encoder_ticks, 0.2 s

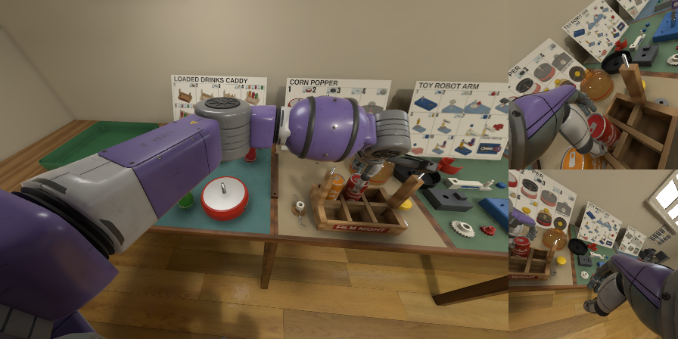R joints 146 84 -96 129 -106 83 -125, 449 -319 266, 0 0 -100, 98 -17 0, 22, tips 15 28 125, 23 65 125, 6 65 125, -10 40 66. L joints 113 10 -89 78 51 -73 68, 617 -66 116, -2 -1 -100, -99 11 2, 62, tips 15 -8 125, 24 -85 126, 6 -85 125, -10 -41 64. Torso joints 378. Base. Head 29 44. Camera 174 40 481, 63 35 -69, 49 -87 0
3713,3003,959,3519,846,2987,630,22,15,28,125,23,65,125,6,65,125,-10,40,66,3337,2162,1040,2940,2624,1220,2821,62,15,-8,125,24,-85,126,6,-85,125,-10,-41,64,378,0,0,2048,2378,2548

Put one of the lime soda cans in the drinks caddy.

3713,3003,959,3520,846,2988,630,22,15,28,125,23,66,126,6,65,125,-10,40,66,3369,2170,1069,2956,2656,1186,2797,62,15,-8,125,24,-85,126,6,-85,126,-10,-41,66,378,0,0,2048,2378,2548
